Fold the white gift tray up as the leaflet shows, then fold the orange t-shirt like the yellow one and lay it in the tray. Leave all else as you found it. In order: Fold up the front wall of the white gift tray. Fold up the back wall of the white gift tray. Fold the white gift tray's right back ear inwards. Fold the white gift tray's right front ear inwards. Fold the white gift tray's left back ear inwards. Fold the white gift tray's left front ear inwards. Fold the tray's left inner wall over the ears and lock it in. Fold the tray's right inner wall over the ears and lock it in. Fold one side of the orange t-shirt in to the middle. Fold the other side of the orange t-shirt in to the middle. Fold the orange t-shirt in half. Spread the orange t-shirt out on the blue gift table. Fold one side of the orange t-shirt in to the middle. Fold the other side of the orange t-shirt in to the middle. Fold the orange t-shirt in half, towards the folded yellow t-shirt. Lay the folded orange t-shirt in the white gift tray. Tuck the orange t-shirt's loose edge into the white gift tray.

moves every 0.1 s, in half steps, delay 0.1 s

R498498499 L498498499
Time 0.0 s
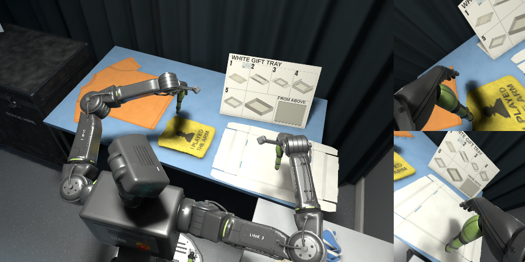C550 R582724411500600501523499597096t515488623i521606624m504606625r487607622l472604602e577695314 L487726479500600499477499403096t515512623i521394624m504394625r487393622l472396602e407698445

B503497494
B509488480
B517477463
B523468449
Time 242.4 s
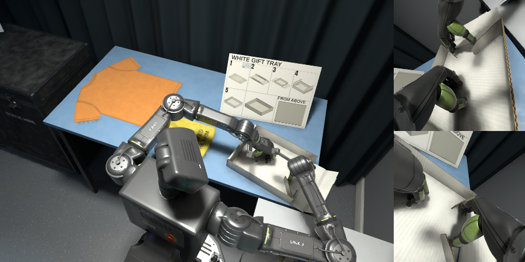C550 R609761412500600500567500574091t514495625i521601626m504601625r488602622l473600605e611728321 L577766430500600500400500501032t515477624i521431625m504430625r488428621l472426610e481711457

Rt500504501i500498500m500499500
Rt500507501i500497501
Rt500504501
Rt501500500i500501500
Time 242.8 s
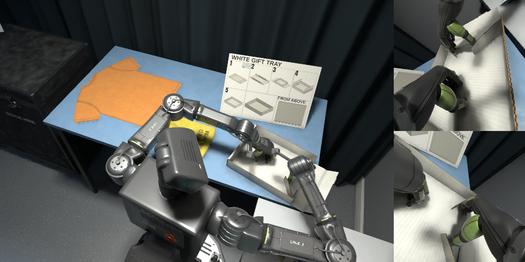C550 R609761412500600500567500574087t515498626i521599626m504600625r488602622l473600605e611728321 L577766430500600500400500501032t515477624i521431625m504430625r488428621l472426610e481711457

Rt500497499
hold
hold
Rt500498500m500501500
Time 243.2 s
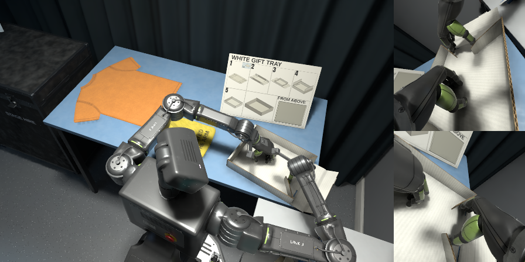C550 R609761412500600500567500574086t515498625i521599626m504600625r488602622l473600605e611728321 L577766430500600500400500501032t515477624i521431625m504430625r488428621l472426610e481711457

Rt500497500i500501500
Ri500502500
Rt501500500i500501500
Rt501508501i500498501m500496500r500493500l500496502
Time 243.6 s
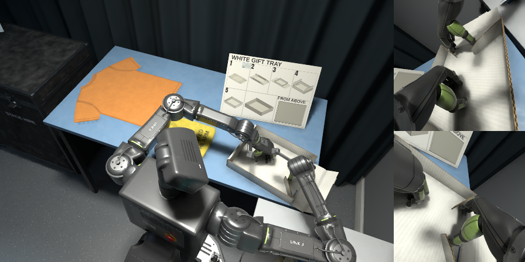C550 R609761412500600500567500574090t514495625i521599626m504600625r488602622l473600605e611728321 L577766430500600500400500501032t515477624i521431625m504430625r488428621l472426610e481711457

R502496501t501519502i500492502m500492500
R504492497t501532500i500484503m500489500
R509486495t502533498i500484502m500491500
R515478492t502524496i500487500m500493500r500498500l500498501
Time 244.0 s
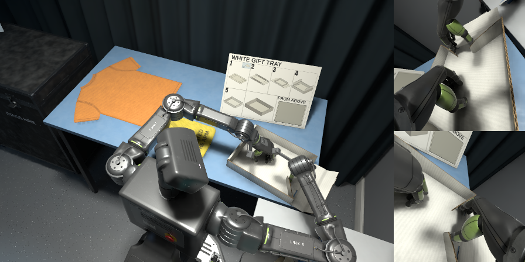C550 R609761412500600500567500574063t515514627i521591628m504593625r488596622l473596606e611728321 L577766430500600500400500501032t515477624i521431625m504430625r488428621l472426610e481711457

R517472488500496500500t503527487i500475493m500477497r500490500l500492503
R518468486501492498500i500479492r500478500l500480503
R520468485504482497500t498481502i501499498m500490500r500480500l500481502
R520468485505472498500t497472508
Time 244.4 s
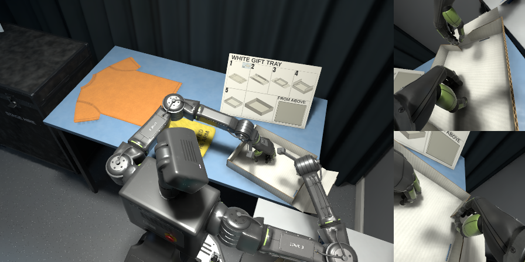C550 R613755409501600500565499576002t518549616i520563623m504571623r488584622l473586610e610726317 L577766430500600500400500501032t515477624i521431625m504430625r488428621l472426610e481711457

R517476488505470498500
R509488495t499491502
R502498501501496498500
hold
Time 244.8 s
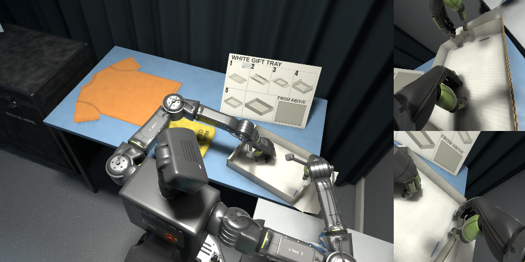C550 R616750406502600504550496586034t515522624i521571625m504571625r488572622l473574610e608723310 L577766430500600501400500501032t515477624i521431625m504430625r488428621l472426610e481711457

hold
hold
L499500502
hold
hold
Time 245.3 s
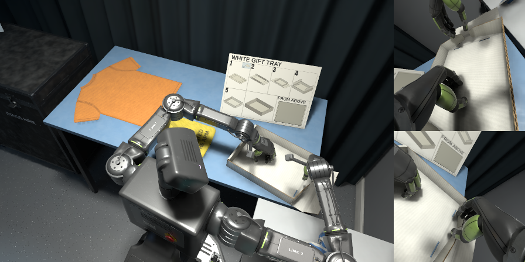C550 R617751406503600504550495586035t515522625i521572625m504572625r488572622l473574610e608723310 L577766430500600500400500501031t515476624i521431625m504429625r488428621l472426610e481711456

hold
hold
L497504501
L498508499t500501500
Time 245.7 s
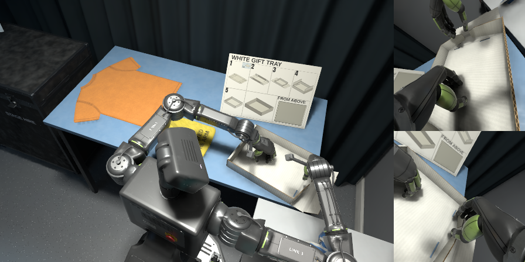C550 R617751406503600504550495586035t515522625i521572625m504572625r488572622l473574610e608723310 L577766430500600500400500501030t515475624i521430625m504430625r488428621l472426610e480711457

L498514499
L497518501i500499501
L497522501t500501501
Lt500500501
L497524501
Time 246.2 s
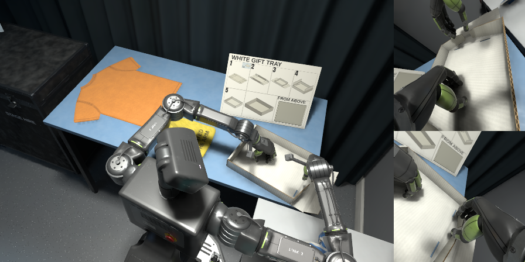C550 R616750406503600504550495586035t515522625i521572625m504572625r488572622l473574610e608723310 L577766430501600500400501501030t515476624i521431625m504430625r488428621l472426610e481711457

Li500498500
L496526500t500501500
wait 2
Lt500500501
Lt500498501i500499501
hold
L497524501m501500500
R502498501500498500500t500492500i500509500m500509500r500509500l500508499 Lt501500500
R504496500501494498500
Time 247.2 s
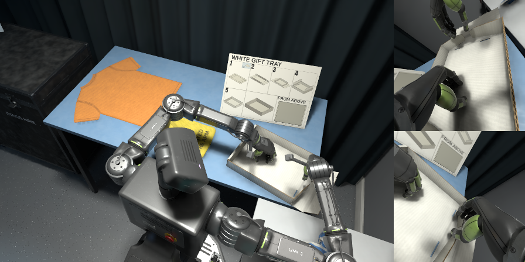C550 R616750406503600504550495586035t515522625i521572625m504572625r488572622l473574610e608723310 L577766430501600500400501501030t515475624i521431625m504429625r488428621l472426610e481711457

R510494498504486497500t500493500
R514494493506478496500 Lt500500501
R518492491509474495500 Li500498500
R518490491509472495500
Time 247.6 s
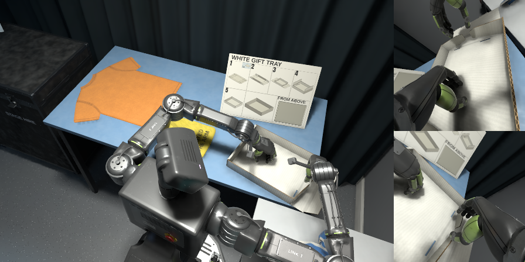C550 R618750405504600507541492591052t515514625i521580625m504580625r488581622l472582609e606722306 L577766430501600500400501501031t515476624i521432625m504429625r488428621l472426610e481711457

R518492491508472497500 Lt500501500
R519494489508472497500
R519494489506472496500
R518494491505474498500
